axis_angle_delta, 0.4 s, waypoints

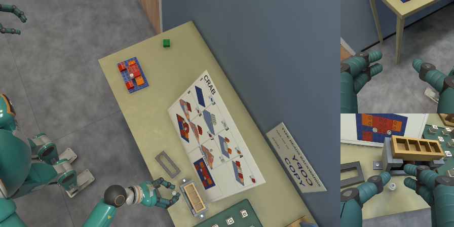R 406 -588 71, 64 -49 -59, -38 -87 31, 20, tips 0 -19 146, 12 18 147, -12 18 146. L 390 345 153, 45 -62 -64, -81 -58 -1, 45, tips 0 32 145, 12 -31 146, -12 -31 147. Base. Camera 368 -608 1130, 22 23 -95, 73 -68 0

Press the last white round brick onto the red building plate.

right position: 0.1 -0.1 -2.4; rotation: -0.83 -0.05 -0.56 0.9; gripper: 2.4; thumb: 0.0 -0.2 0.0; index: 0.0 0.3 0.0; middle: 0.0 0.3 0.0
left position: 0.0 0.0 0.0; gripper: 4.5; thumb: 0.0 0.0 0.0; index: 0.0 0.0 0.0; middle: 0.0 0.0 0.0
base: 0.0 0.0 0.0
